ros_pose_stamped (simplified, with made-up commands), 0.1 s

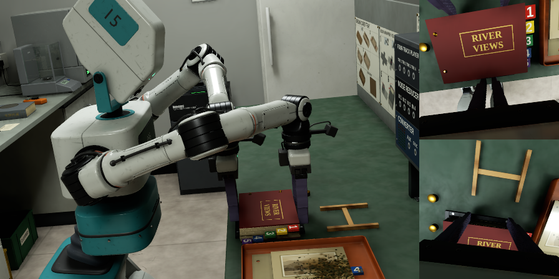R 523 -101 32, -1 0 -100, 2 -100 0, 96. L 359 -104 33, 2 1 -100, 2 -100 0, 14. Camera 443 -1336 608, -10 95 -29, 99 7 -11
right_pose: {position: {x: 0.5226, y: -0.1012, z: 0.0316}, orientation: {x: -1.000, y: -0.009, z: 0.006, w: 0.000}}
right_gripper: {position: 0.0959}
left_pose: {position: {x: 0.3586, y: -0.1036, z: 0.0326}, orientation: {x: -1.000, y: -0.008, z: -0.012, w: 0.002}}
left_gripper: {position: 0.0142}

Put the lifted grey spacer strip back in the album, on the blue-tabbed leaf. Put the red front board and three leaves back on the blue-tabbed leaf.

right_pose: {position: {x: 0.5129, y: -0.1003, z: 0.0286}, orientation: {x: -1.000, y: -0.011, z: 0.024, w: 0.000}}
left_pose: {position: {x: 0.3693, y: -0.1022, z: 0.0337}, orientation: {x: -0.999, y: -0.012, z: -0.031, w: 0.000}}
left_gripper: {position: 0.0139}
